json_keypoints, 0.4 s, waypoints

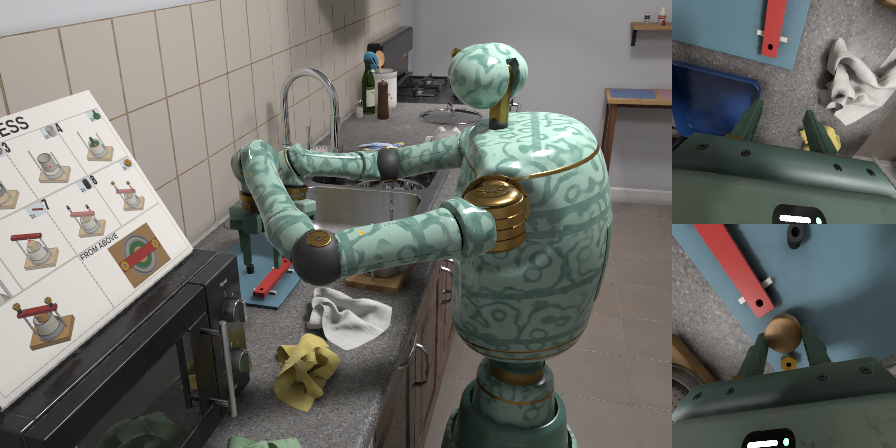R 560 -75 49, 6 16 -98, 93 -37 0, 46. L 527 193 140, 1 1 -100, -100 5 -1, 57. Base. Camera 59 1314 726, 24 -89 -39, -97 -25 -4
{"right": {"points": [552.0, -94.6, 166.8, 529.2, -62.6, 48.7, 590.0, -87.2, 48.6]}, "left": {"points": [525.9, 192.4, 259.9, 488.5, 195.1, 139.7, 565.2, 191.2, 140.2]}, "base": [0.0, 0.0, 0.000]}

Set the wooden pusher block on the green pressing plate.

{"right": {"points": [524.8, -94.6, 227.3, 507.1, -64.6, 109.2, 558.7, -85.3, 109.3]}, "left": {"points": [525.9, 192.7, 260.4, 488.4, 195.4, 140.2, 565.1, 191.3, 140.7]}, "base": [0.5, 0.0, 0.000]}
